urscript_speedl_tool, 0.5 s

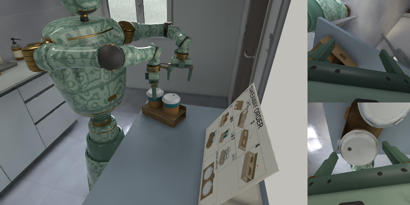R -17 492 909, 0 100 0, -5 0 -100, 110. L 123 480 1035, -11 99 -2, 99 11 -1, 110. Base. Camera 628, -3 53 85, 100 5 0

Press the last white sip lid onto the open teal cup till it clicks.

speedl(in_tool([0.001, 0.001, -0.087, 0.00, 0.00, 0.00]), a=5) # right
rq_move(1) # right
speedl(in_tool([0.000, 0.000, 0.000, 0.00, 0.00, 0.00]), a=5) # left
rq_move(1) # left
set_base([0.000, 0.000, 0.000])
